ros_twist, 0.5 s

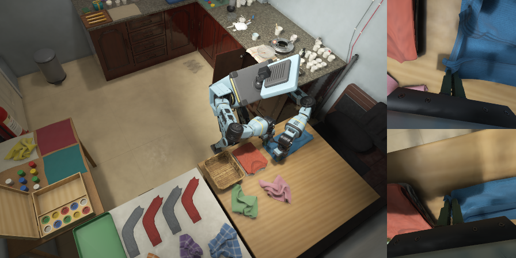R 440 -47 801, 26 -1 -97, -9 100 -3, 6. L 582 -37 801, 14 -1 -99, -10 100 -2, 4. Base. Camera 1034 -976 2361, -50 27 -83, 44 90 3

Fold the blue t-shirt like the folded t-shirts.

right_twist: {linear: {x: -0.010, y: 0.024, z: 0.084}, angular: {x: -0.10, y: 0.01, z: -0.02}}
right_gripper: {position: 0.004}
left_twist: {linear: {x: -0.006, y: 0.035, z: 0.084}, angular: {x: -0.10, y: 0.00, z: 0.00}}
left_gripper: {position: 0.000}
cmd_vel: {linear: {x: 0.000, y: 0.000}, angular: {z: 0.000}}
